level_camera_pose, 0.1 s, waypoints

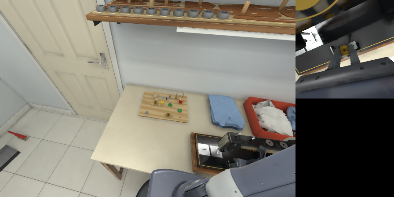R 446 681 155, 8 96 27, 96 0 -28, 24. Base. Camera 766, 0 74 67, 100 0 0
R612670289508596527596500472024 B500500500

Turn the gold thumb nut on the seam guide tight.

R612670289512596526591500458000
